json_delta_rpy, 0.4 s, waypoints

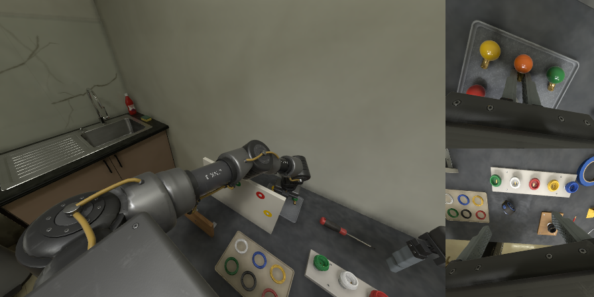R 440 -200 329, 0 0 -100, 36 -93 0, 110. L 696 121 20, 24 5 -97, 20 -98 0, 11. Base. Head 40 36. Camera 117 56 695, 62 52 -59, 64 -77 0

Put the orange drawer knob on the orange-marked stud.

{"right": {"position": {"x": -0.1, "y": 0.0, "z": 0.1}}, "left": {"position": {"x": -24.6, "y": 20.9, "z": 150.3}, "rotation": {"roll": -4.8, "pitch": 2.4, "yaw": 16.3}, "grip": 0.00}}
